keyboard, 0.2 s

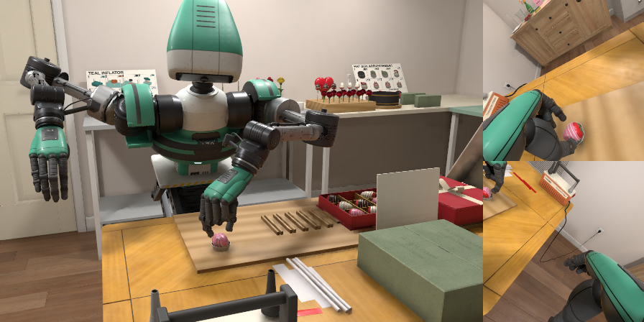R -409 301 931, 0 100 0, 34 0 -94, 96, tips 15 -12 123, 21 106 124, 4 106 125, -13 107 122, -28 104 102. L -51 379 869, 0 100 0, 80 0 60, 19, tips 15 -23 125, 15 -71 125, 7 -44 74, -10 -40 66, -21 -39 60. Base. Camera 435, 0 25 97, 100 1 0

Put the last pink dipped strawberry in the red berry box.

L> f13 e1
